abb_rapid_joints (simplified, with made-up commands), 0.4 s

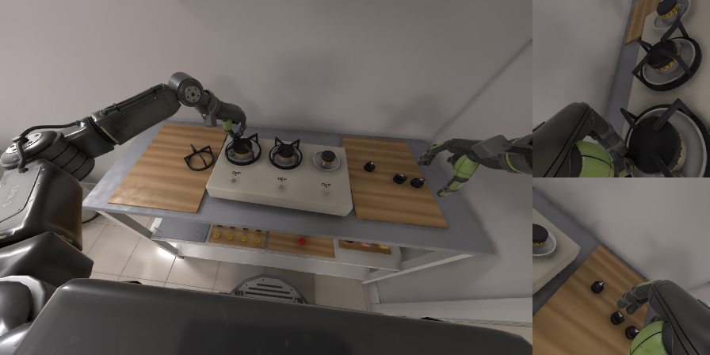R joints 91 93 -80 127 76 -68 37, 398 -374 201, 0 1 -100, 100 0 0, 78, tips 15 0 125, 24 93 125, 7 94 125, -10 41 65, -22 39 59. L joints 78 45 -75 89 84 -58 -16, 574 162 131, 11 6 -99, -57 82 -2, 0, tips 15 -40 124, 17 -55 125, 5 -54 125, -10 -43 56, -22 -41 51. Torso joints 437. Base. Camera 96 6 547, 59 6 -80, 10 -99 0
T_ROB_R: MoveAbsJ [91.0,93.3,-79.7,127.2,75.7,-68.2,36.9], v10, fine, tool0;
T_ROB_R: g_MoveTo 78.5;
T_ROB_R: Set_thumb [15.1,0.1,124.7];
T_ROB_R: Set_index [24.0,93.3,125.5];
T_ROB_R: Set_middle [6.6,93.9,125.2];
T_ROB_R: Set_ring [-9.8,40.7,65.5];
T_ROB_R: Set_little [-21.6,38.7,59.3];
T_ROB_L: MoveAbsJ [77.5,44.6,-74.8,88.5,84.1,-57.6,-16.4], v10, fine, tool0;
T_ROB_L: g_MoveTo 0.0;
T_ROB_L: Set_thumb [14.9,-40.1,124.2];
T_ROB_L: Set_index [16.7,-55.4,124.7];
T_ROB_L: Set_middle [4.9,-53.6,125.1];
T_ROB_L: Set_ring [-9.8,-42.9,55.8];
T_ROB_L: Set_little [-21.6,-41.4,51.2];
Set_torso [436.6];
Set_base [0.0,0.0,0.0];

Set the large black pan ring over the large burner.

T_ROB_R: Set_thumb [15.0,0.2,124.7];
T_ROB_R: Set_index [24.0,93.0,125.4];
T_ROB_R: Set_middle [6.6,94.2,125.1];
T_ROB_R: Set_ring [-9.9,40.8,64.9];
T_ROB_R: Set_little [-21.4,38.8,59.4];
T_ROB_L: MoveAbsJ [77.5,44.5,-74.9,88.6,84.0,-57.6,-16.2], v10, fine, tool0;
T_ROB_L: g_MoveTo 6.4;
T_ROB_L: Set_thumb [15.0,-35.5,124.5];
T_ROB_L: Set_index [15.5,-59.9,124.8];
T_ROB_L: Set_middle [4.6,-58.1,125.3];
T_ROB_L: Set_ring [-9.9,-43.2,55.4];
T_ROB_L: Set_little [-20.9,-40.5,51.9];
Set_base [0.0,-0.2,0.0];
